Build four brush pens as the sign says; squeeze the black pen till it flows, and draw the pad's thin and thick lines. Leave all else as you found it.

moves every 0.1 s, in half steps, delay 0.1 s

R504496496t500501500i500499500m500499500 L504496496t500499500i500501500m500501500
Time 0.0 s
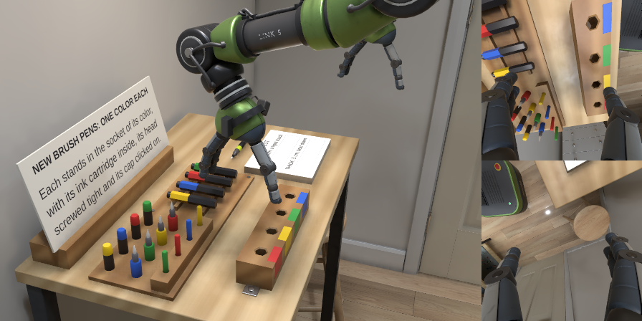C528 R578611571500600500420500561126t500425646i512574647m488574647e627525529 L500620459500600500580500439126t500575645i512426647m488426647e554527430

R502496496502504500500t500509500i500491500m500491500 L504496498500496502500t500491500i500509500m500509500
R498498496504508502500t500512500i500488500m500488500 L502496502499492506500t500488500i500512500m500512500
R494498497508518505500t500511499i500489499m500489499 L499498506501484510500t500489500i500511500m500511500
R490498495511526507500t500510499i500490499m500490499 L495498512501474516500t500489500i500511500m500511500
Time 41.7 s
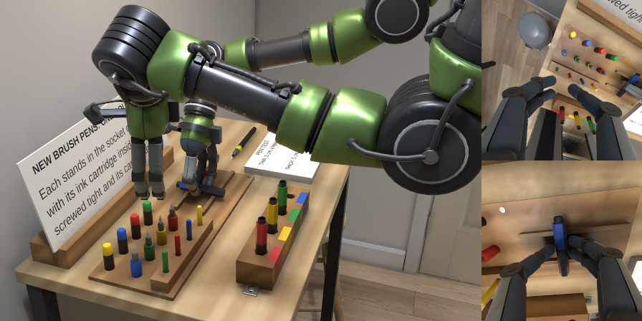C528 R480638486500600501533499594020t500481645i512518647m488518646e565551486 L469602425500600500498500600018t500518646i512483647m488483647e551559380

Ri500495500m500496500
Rt500501500i500499500m500501500
Rt500504498i500497499m500498499
Rt500508497i500494498m500495498
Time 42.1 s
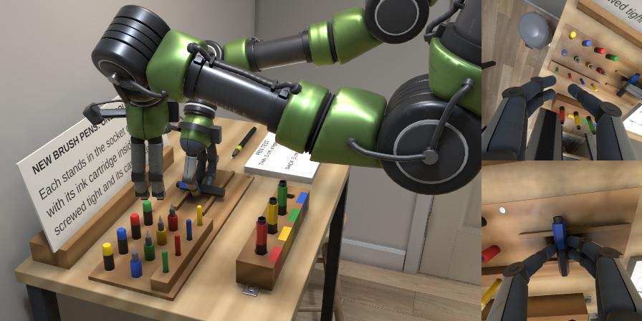C528 R480638486500600501533499594016t500483646i512516647m488517647e565551486 L469602425500600500498500600018t500518646i512483647m488483647e551559380

Rt500510496i500492497m500492497
Rt500509497
Ri500492497
hold
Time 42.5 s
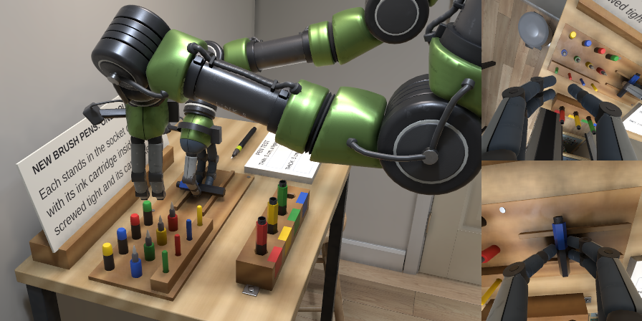C528 R480638486500600500533499594014t500485645i512515647m488516646e565551486 L469602425500600500498500600018t500518646i512483647m488483647e551559380

hold
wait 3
R502482498500498504500
R504462498499496512500
R508432499502494524500
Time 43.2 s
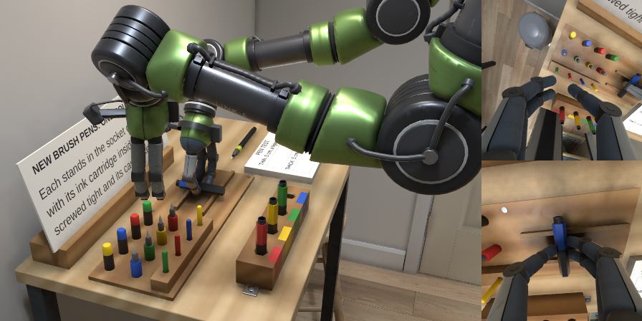C528 R480635486497600500532501595014t500485645i512515647m488516646e568552486 L469602425500600500498500600018t500518646i512483647m488483647e551559380

R518412496503492536500
R535414491504488547500
R551434487503484554500
R562458483505484559500
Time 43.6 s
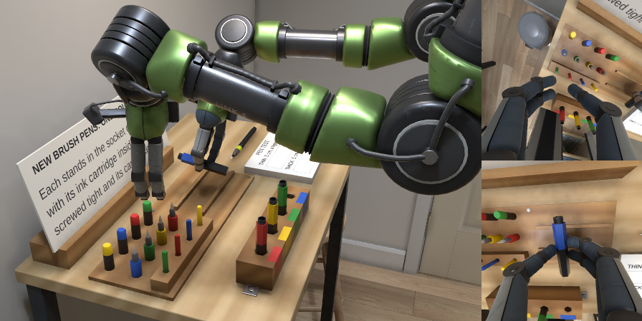C528 R484621484471596501525507597014t500485645i512515647m488516646e589560482 L469602425500600500498500600018t500518646i512483647m488483647e551559380

R568474482505484561500
R570486482504484563500
R572492480504484563500
R572494480504484563500
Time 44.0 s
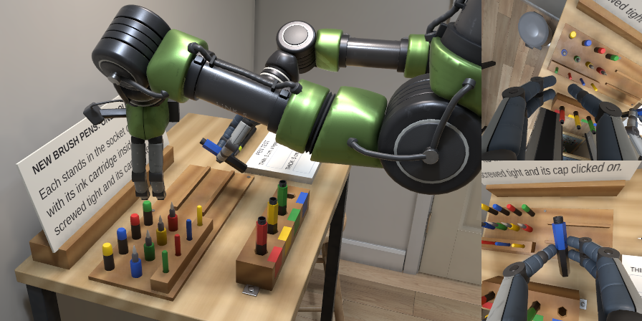C528 R496617481438578498511511599014t500485645i512515647m488516646e615562476 L469602425500600500498500600018t500518646i512483647m488483647e550559380

R572494480505484561500
R572494482505484561500
R570494482504486563500
R570496482504486563500
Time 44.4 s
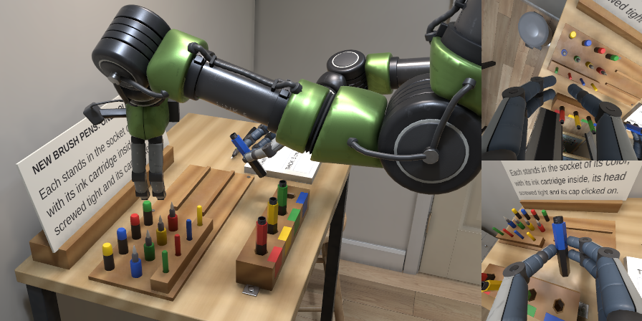C528 R508616478413549492497510599014t500485645i512515647m488516646e630559469 L469602425500600500498500600018t500518646i512483647m488483647e550559380

R568500480506484563500
R568508480507484561500
R566516482505486557500
R556522485504490547500
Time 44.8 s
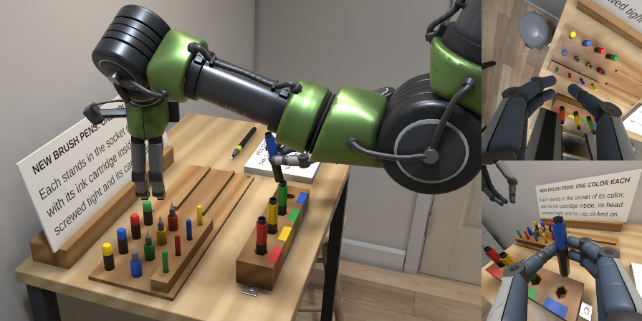C528 R518616474403519485486505599014t500485645i512515647m488516646e633558464 L469602425500600500498500600018t500518646i512483647m488483647e550559381

R541522490503492532500
R525516492502494518500
hold
hold
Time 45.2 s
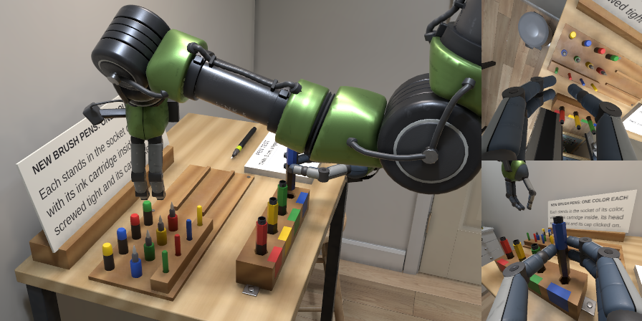C528 R525619473402500481481500598014t500485645i512515647m488516646e627559464 L469602425500600500498500600018t500518646i512483647m488483647e550559381

hold
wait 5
R502506500498502500500
R502512500496504500500
R502522498
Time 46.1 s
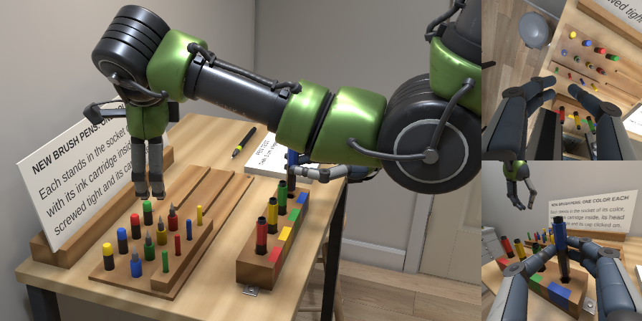C528 R525620473402500481481500598014t500485645i512515647m488516646e627559465 L469602425500600500498500600018t500518646i512483647m488483647e550559381

R502528498498504500500
R500532500
R502534500
R502532500
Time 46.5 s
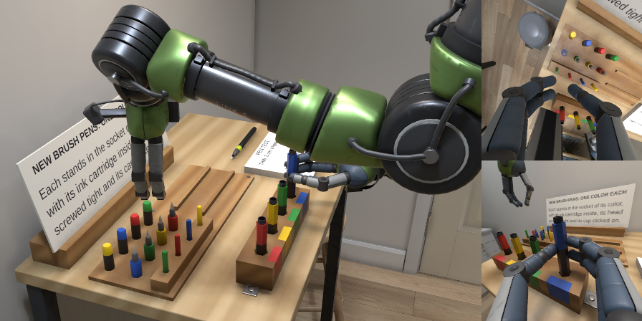C528 R525625472401500484484502599014t500485645i512515647m488516646e623560467 L469602425500600500498500600018t500518646i512483647m488483647e550559381

R502526500
R502516500
hold
R502502498
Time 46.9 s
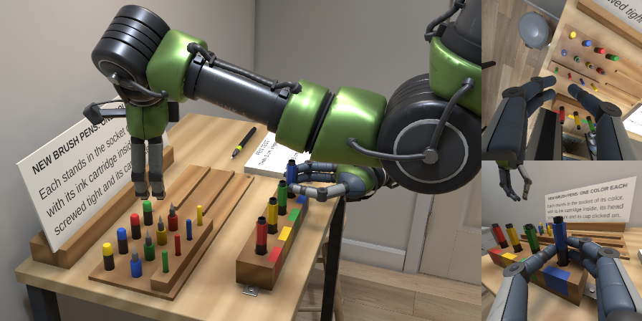C528 R525629473401500484484502599014t500485645i512515647m488516646e620561470 L469602425500600500498500600018t500518646i512483647m488483647e550559380

hold
hold
Rt500506498i500493498m500495499 L509510509
R502500500t500502499i500498499m500498499 L516522522498504502500
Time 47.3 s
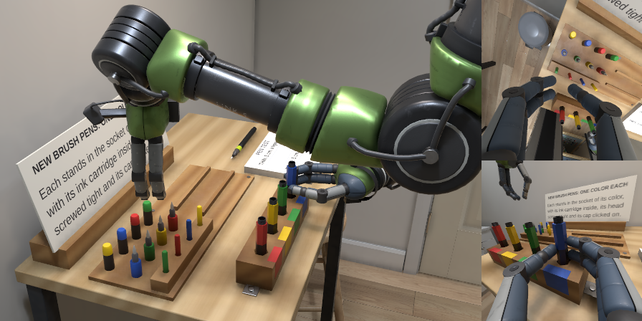C528 R525630472401500483483502599014t500485645i512515647m488516646e620561470 L469602425500600500498500600018t500518646i512483647m488483647e551559381

Rt500499500i500501500m500501500 L530544541496506504500
R502498500t500498500i500502500m500502500 L541562558493508505500
Rt500497500i500503500m500503500 L550576569491510505500
R502494500i500503500m500503500 L550576569491510505500
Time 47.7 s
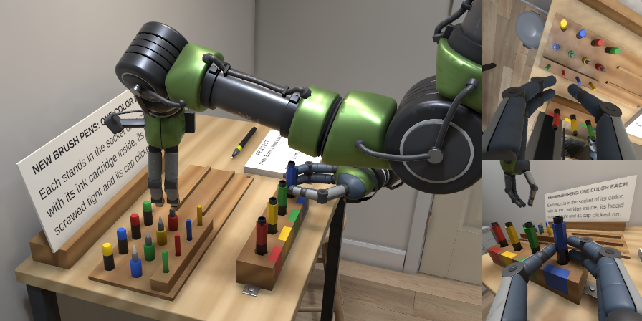C528 R525630473401500484484502599018t500482645i512517647m488518646e620561470 L474611433498600497502503600018t500518646i512483647m488483647e553559381

R502480498t500497500i500503500m500502500 L541560556494508503500
R502460498 L529542539
R502426498 L514520519500502502500
R498400504498500500500t500499500 L507508507
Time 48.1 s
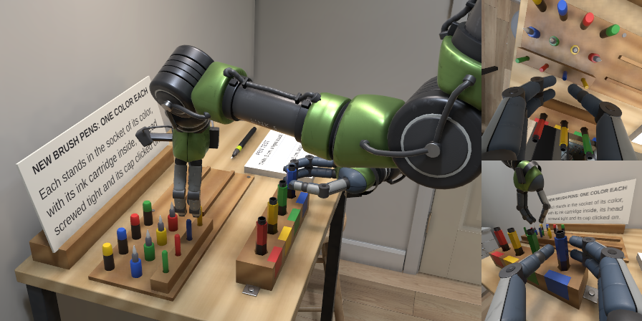C528 R525625473401500483483502599024t500479645i512520647m488520646e623560468 L481621443496600493506508600018t500518646i512483647m488483647e555560384

R476406526496502498500
R451432554494506495500
R429470578493510491500
R420496591489514489500t500497500i500503500m500503500
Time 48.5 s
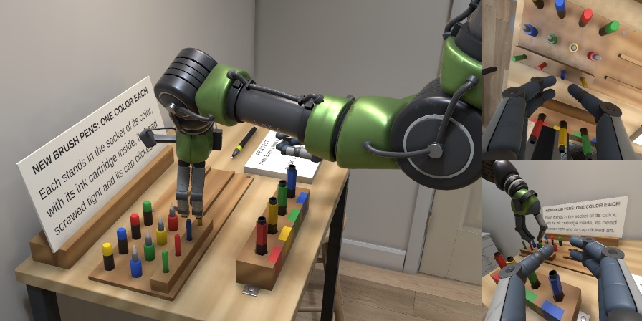C528 R520610478401503485486504599025t500479645i512520647m488520646e629559463 L481622443495600493506507600018t500518646i512483647m488483647e556560384

R425508598483520482500
R439508597476528474500i500502500
R460502585471534467500
R480498570467540463500
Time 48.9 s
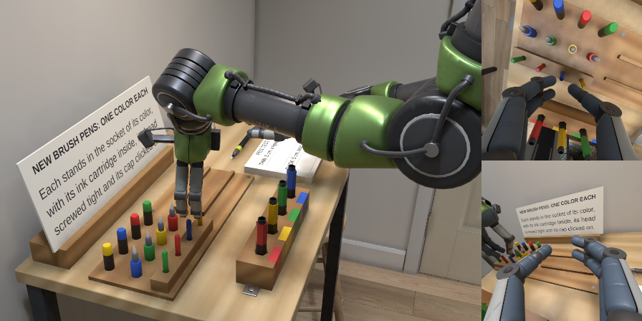C528 R505612498402517500503519598030t500476645i512523647m488523646e619561469 L481622443495600493506507600018t500518646i512483647m488483647e556560384

R493496560467542463500
R501494552465542461500
R504494551465540461500
R508494547465542461500
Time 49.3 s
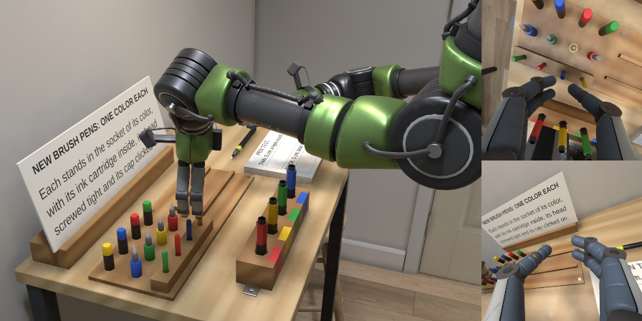C528 R505612509411543518534535587030t500476645i512523647m488523646e623560466 L481622443495600493506507600018t500518646i512483647m488483647e556560384

R510492545465542463500
R510490543465542463500
R512490543465540463500
R512492543465542463500
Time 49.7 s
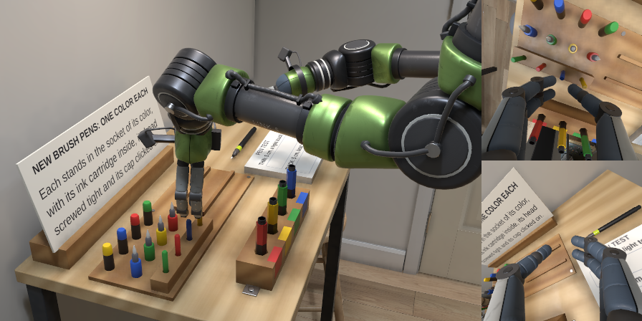C528 R507611518431567526563540567030t500476645i512523647m488523646e625560466 L481622443495600493506507600018t500518646i512483647m488483647e556560384

R510492543465542461500
R508492545465542461500
R510492545465540461500
R512494545465542461500
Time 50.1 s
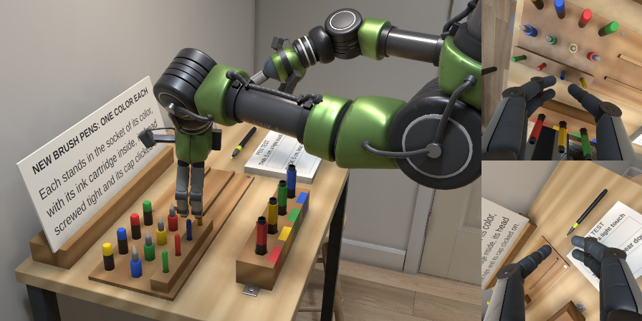C528 R509611526456587524586533539030t500476645i512523647m488523646e619561470 L481622443495600493506507600018t500518646i512483647m488483647e556560384

R512494547465542461500
R512494547465542461500
R512494545467542461500
R510494543469540463500
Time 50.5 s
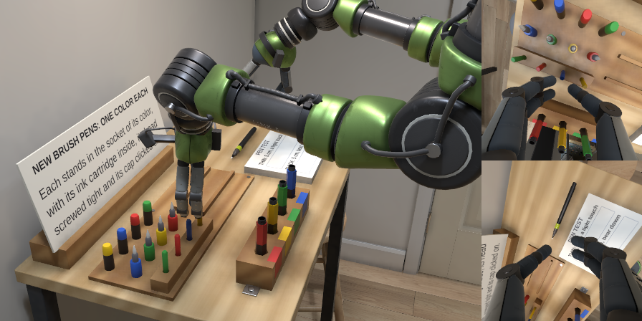C528 R511610535484598512598515510030t500476645i512523647m488523646e607562479 L481622443495600493506507600018t500518646i512483647m488483647e556560384

R509494535475532470500
R506494525482522480500
R505496510489512489500
R504498502
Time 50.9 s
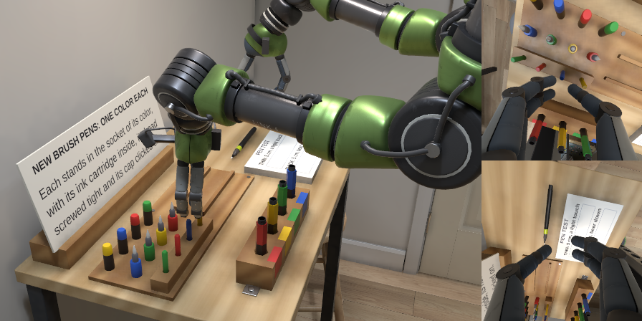C528 R512610540499600500600501493030t500476645i512523647m488523646e599561485 L481622443495600493506507600018t500518646i512483647m488483647e556560384

hold
hold
hold
hold
hold
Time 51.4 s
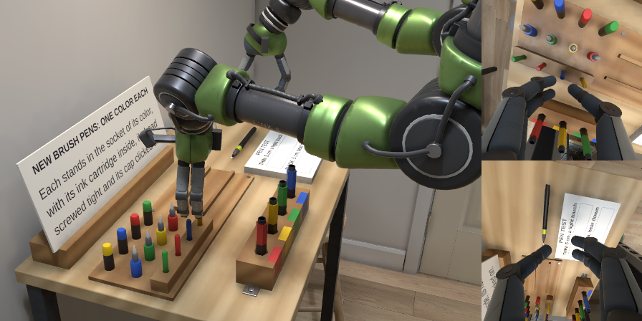C528 R513610540500600499600500492030t500476645i512523647m488523646e598561486 L481622443495600493506507600018t500518646i512483647m488483647e556560384

hold
L500508498
L500518498500502500500
L498528498
L498532500
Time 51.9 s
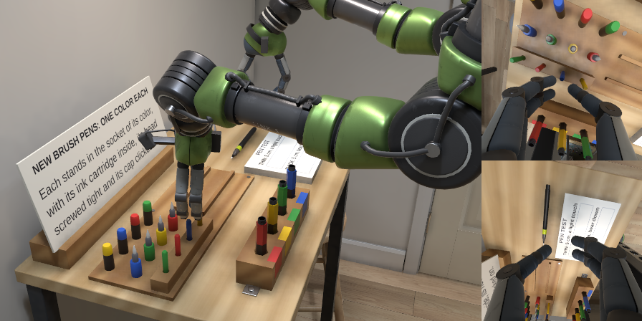C528 R513610540500600499600500493030t500476645i512523647m488523646e598561486 L481624443495600493507507599018t500518646i512483647m488483647e555560384

L500528500
L502522498
hold
L502504498
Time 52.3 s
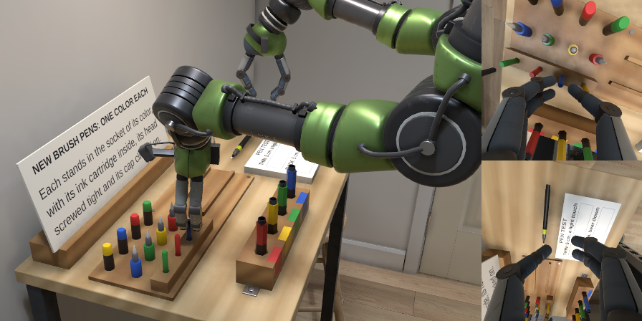C528 R512610540500600499600500493030t500476645i512523647m488523646e598561486 L480629443495600493507507599018t500518646i512483647m488483647e555559384

hold
Lt500495500i500504500m500504500
Lt500494500i500505500m500505500
Lt500494500i500505500m500505500
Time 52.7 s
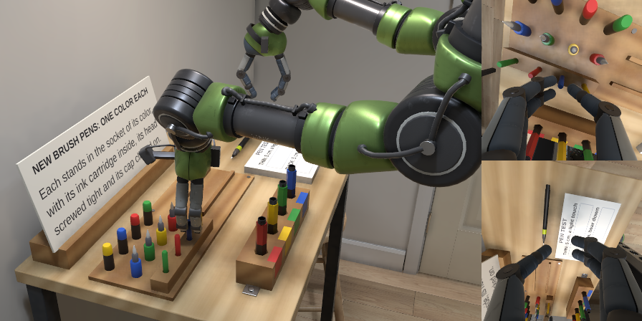C528 R513610540500600499600500493030t500476645i512523647m488523646e598561486 L480629443495600493507507599011t500515646i512486647m488486647e555559384

Lt500494500i500505500m500505500
Lt500494500i500505500m500505500
Lt500494500i500505500m500505500
Lt500499500i500500499m500505500
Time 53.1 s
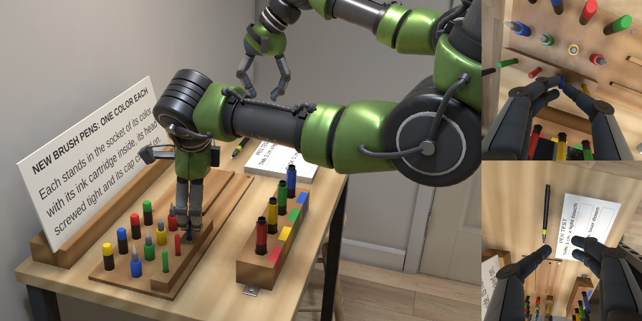C528 R513610540500600499600500493030t500476645i512523647m488523646e598561486 L480629443495600493507507599001t500509646i512489647m488491647e555559384

Lt500497498i500503498m500501499
Lt500494497i500506498m500502499
Lt500493497i500507498m500502498
hold
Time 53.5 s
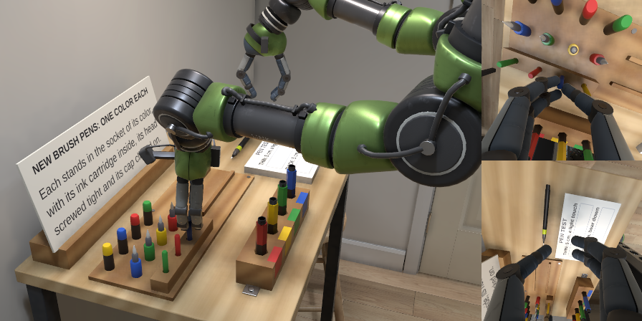C528 R512610540500600499600500493030t500476645i512523647m488523646e598561486 L480629443495600493507507599000t500507645i512489647m488494646e555559384

Lt500495498
Lt500497499i500506498m500499501
Lt500498499
hold
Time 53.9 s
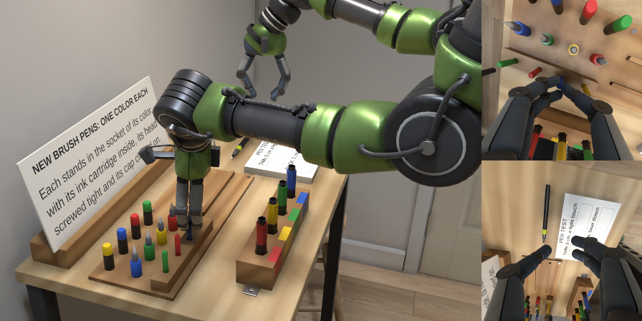C528 R513610540500600499600500493030t500476645i512523647m488523646e598561486 L480629443495600493507507599000t500507646i512489647m488494646e555559384

hold
hold
hold
L502486498
L502470498
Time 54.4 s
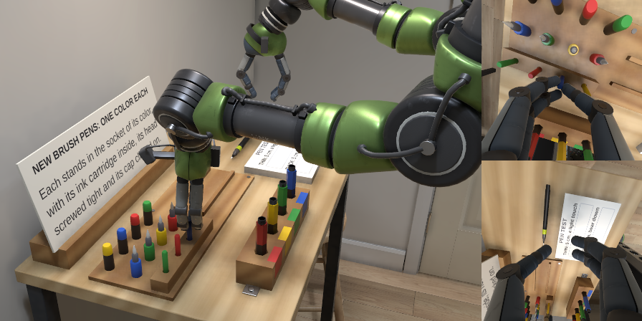C528 R512610540500600499600500493030t500476645i512523647m488523646e598561486 L480629443495600493507507599000t500508646i512489647m488494646e555559384

L502448498
L506432501500498500500
L527424516500496500500
L553424533498492500500
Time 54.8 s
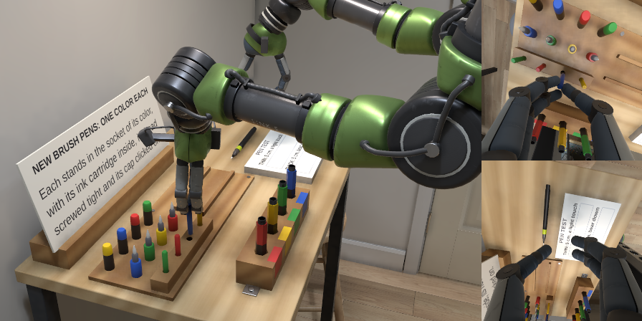C528 R512610540500600499600500493030t500476645i512523647m488523646e598561486 L482618444495600493506507600000t500508646i512489647m488494646e556560384

L578436551500488500500
L591450558500484500500
L599460563500484498500
L599462563500484498500
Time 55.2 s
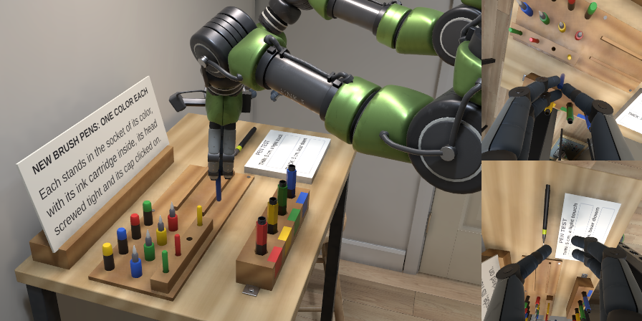C528 R513610540500600499600500493030t500476645i512523647m488523646e598561486 L497608454496600492498508600000t500508646i512489647m488494646e563561383

L599462563500484500500
L597464561500484500500
L597470561500486500500
L591478556502488498500
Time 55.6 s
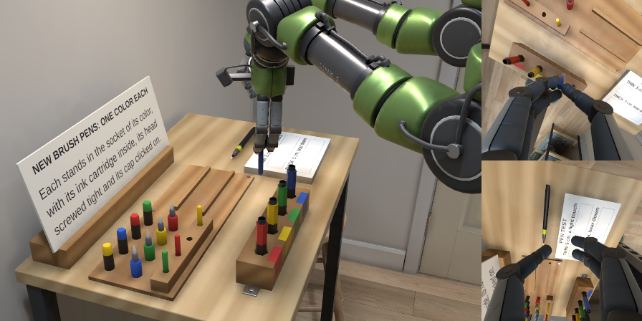C528 R512610540500600499600500493030t500476645i512523647m488523646e598561486 L514602466497600491488508599000t500508646i512489647m488494646e566561383

L574488545
L551496531
L527500516500498500500
hold
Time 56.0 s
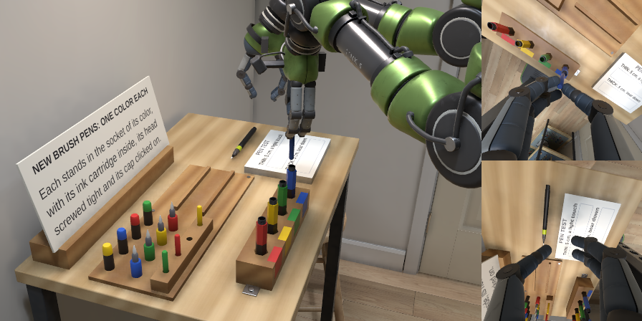C528 R513610540500600499600500493030t500476645i512523647m488523646e598561486 L525600473497600492485508598000t500508646i512489647m488494646e567561385

hold
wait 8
L500498496
hold
hold
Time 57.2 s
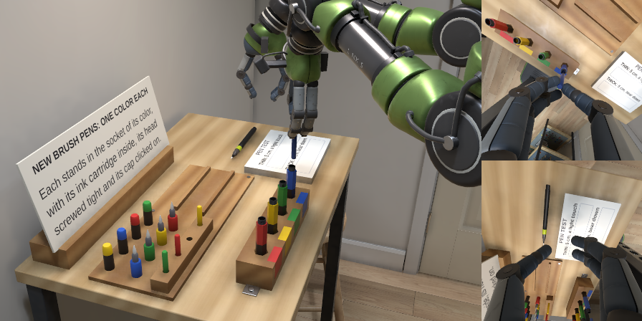C528 R513610540500600499600500493030t500476645i512523647m488523646e598561486 L525600473497600492484508598000t500508646i512489647m488494646e567561385

hold
L502506498
L500514498498500502500
L500522498496500502500
L500526500496500502500
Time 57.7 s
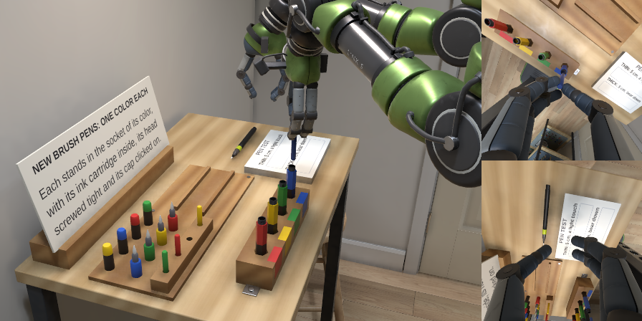C528 R513610540500600499600500493030t500476645i512523647m488523646e598561486 L525602473497600491484509598000t500508646i512489647m488494646e567561385

L502528500
L502528498
L502528498
L502530496
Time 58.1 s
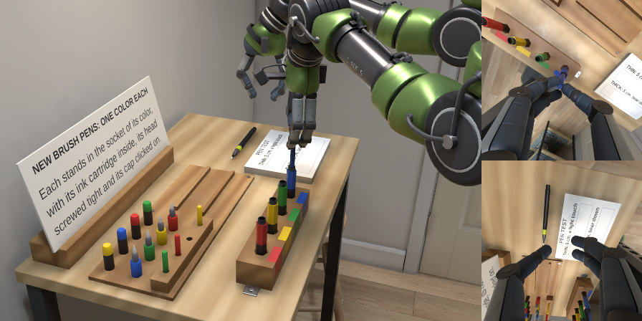C528 R513610540500600499600500493030t500476645i512523647m488523646e598561486 L525607473496599489484510598000t500508646i512489647m488494646e567561385

L502530498
L500530498
L500526498
L500522498
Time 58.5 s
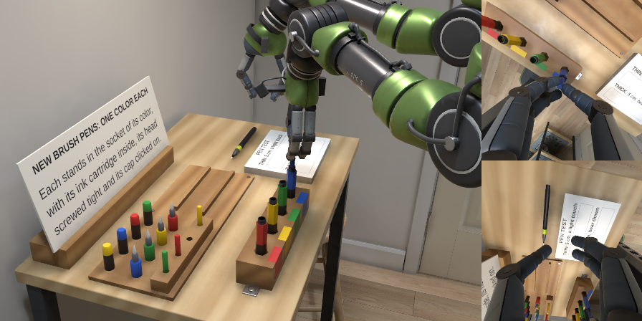C528 R513610540500600499600500493030t500476645i512523647m488523646e598561486 L525613473497599489484510598000t500508646i512489647m488494646e568561384

hold
hold
L502500496
hold
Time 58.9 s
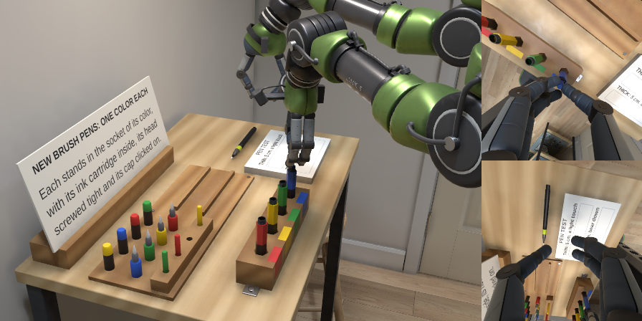C528 R513610540500600499600500493030t500476645i512523647m488523646e598561486 L525615473497599489484510598000t500508646i512489647m488494646e568561384

hold
L500500498t500498499i500505498
Lt500499500i500502500
Lt500501500i500499500m500499500
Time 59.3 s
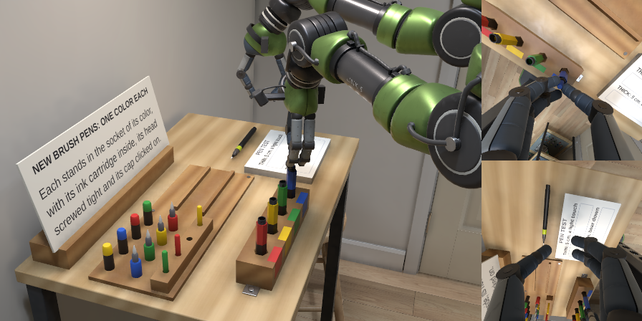C528 R513610540500600499600500493030t500476645i512523647m488523646e598561486 L525615473497599489484510598000t500508646i512489647m488494646e568561384

L502498498t500502500i500498500m500497500
L502496498t500503500i500497500m500496500
L502492498t500504500i500496500m500495500
L502480498t500508499i500494499m500492500
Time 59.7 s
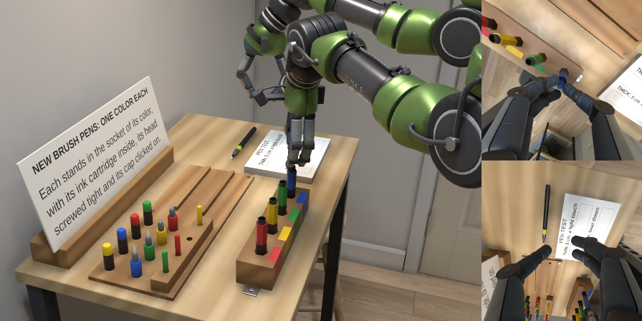C528 R513610540500600499600500493030t500476645i512523647m488523646e598561486 L525615473496599489484510598004t500510646i512487647m488492646e568561384

L496466496t500504499i500499499m500496500
L474458480t500507500i500495500m500492501
L447462459502498500500
L423484441502496498500i500497500
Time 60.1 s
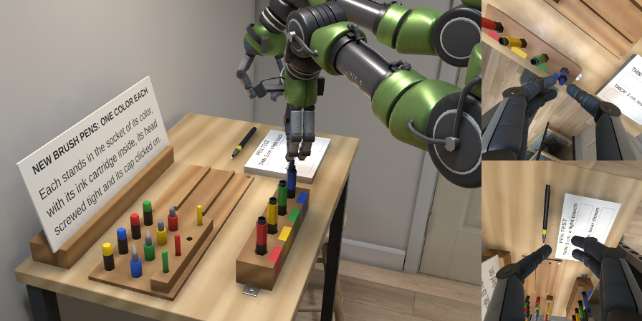C528 R513610540500600499600500493030t500476645i512523647m488523646e598561486 L523610472496599489484510598015t500517645i512483647m488485646e567561384

L408508432502494498500t500502500
L400524427504494498500
L398528425504494498500m500499500
L398528425
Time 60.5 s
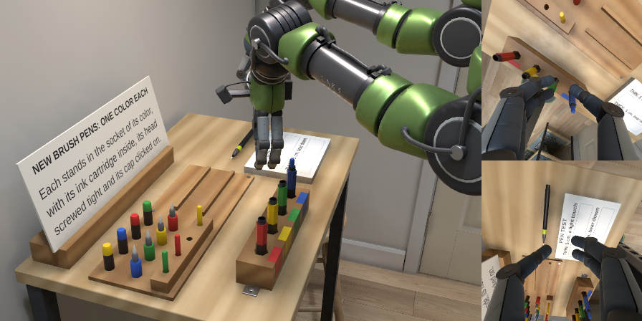C528 R512610540500600499600500493030t500476645i512523647m488523646e598561486 L505611460498600492481508598023t500521646i512480647m488481647e566561381

L398528427502494500500
L398528427502494500500
L398528425504494500500
L398526425504494500500
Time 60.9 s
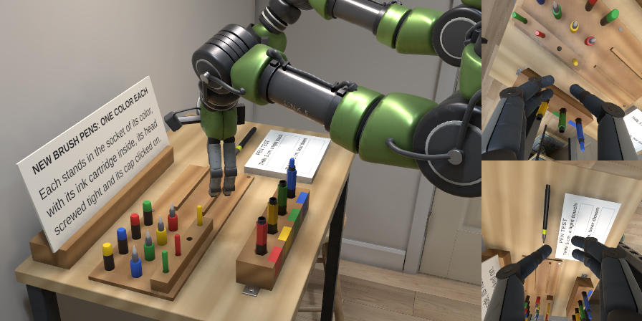C528 R513610540500600499600500493030t500476645i512523647m488523646e598561486 L487616446500600493477506597024t500521646i512480647m488480647e560561382

L398528425504494498500
L400526427
L406526431502496500500
L427520445502496500500
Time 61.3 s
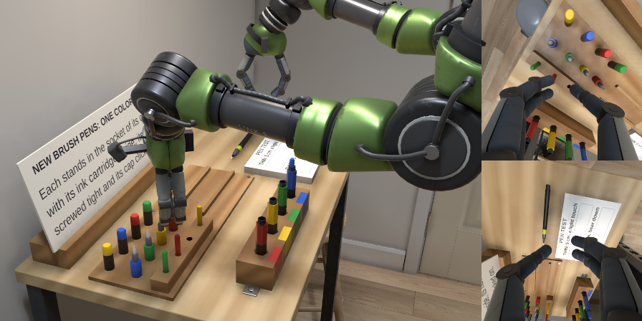C528 R512610540500600499600500493030t500476645i512523647m488523646e598561486 L468622433501600496475504597024t500521646i512480647m488480647e549558383

L449512461
L476506480
L491500491
hold
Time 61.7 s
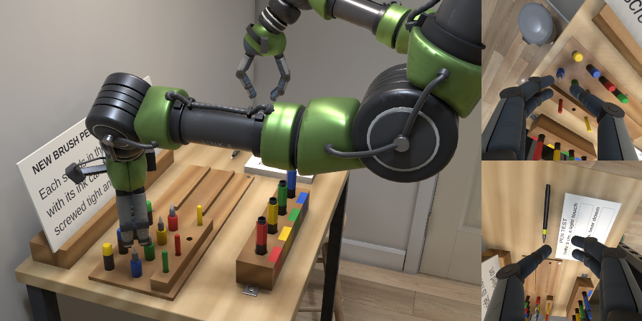C528 R512610540500600500600500493030t500476645i512523647m488523646e598561486 L459624427501600497473503596024t500521646i512480647m488480647e544557383

hold
hold
hold
hold
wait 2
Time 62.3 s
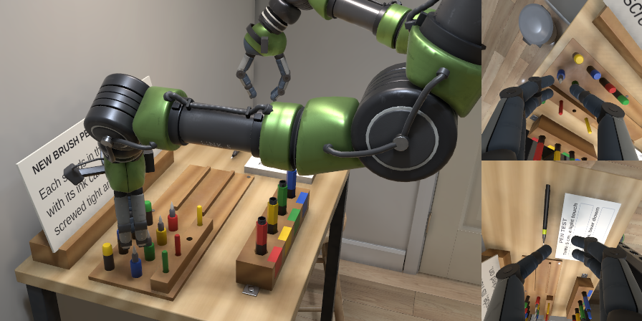C528 R512610540500600500600500493030t500476645i512523647m488523646e598561486 L459624427501600497473503596024t500521646i512480647m488480647e544557383

L504498500
hold
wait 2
L502510500500498500500
L502522500
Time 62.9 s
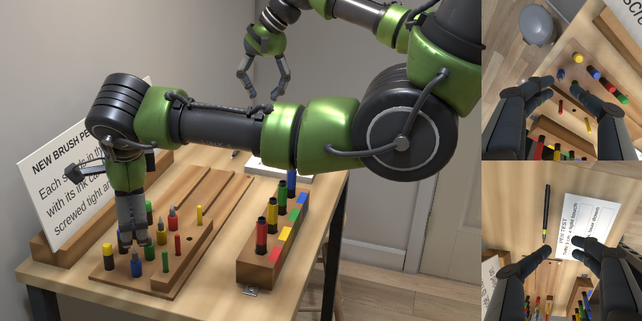C528 R512610540500600500600500493030t500476645i512523647m488523646e598561486 L459624427501600497473503596024t500521646i512480647m488480647e544557383

L502538500
L502550498
L502550498
L502542498
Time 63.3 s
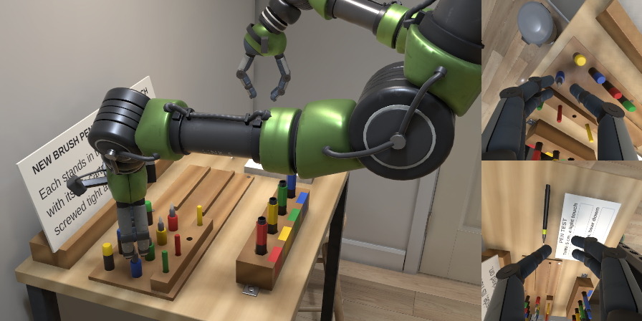C528 R513610540500600500600500493030t500476645i512523647m488523646e598561486 L459632427501600497472504596024t500521646i512480647m488480647e543556384

L502530498
L502522498
L502512498
hold
